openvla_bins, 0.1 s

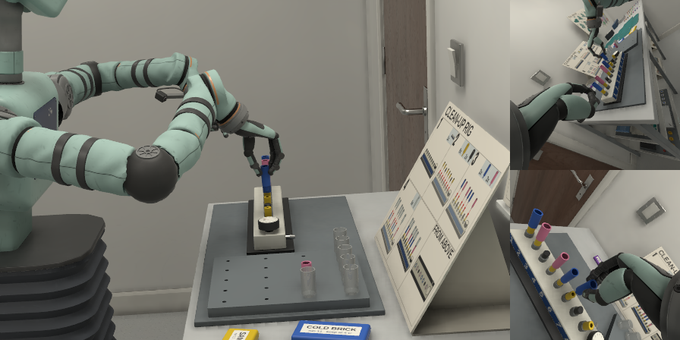R 21 -1 1688, 14 95 28, 94 -21 26, 10, tips 12 26 104, 20 50 105, 5 47 106. L -90 -78 1994, 23 97 5, -60 10 79, 0, tips 28 -65 80, 24 -92 102, 5 -34 53. Base. Camera 576, -7 -96 -26

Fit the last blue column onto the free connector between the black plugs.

128 130 128 128 128 128 0 128 128 128 128 128 128 128 128 128 128 128 128 128 128 128 0 128 128 128 128 128 128 128 128 128 128 128 128
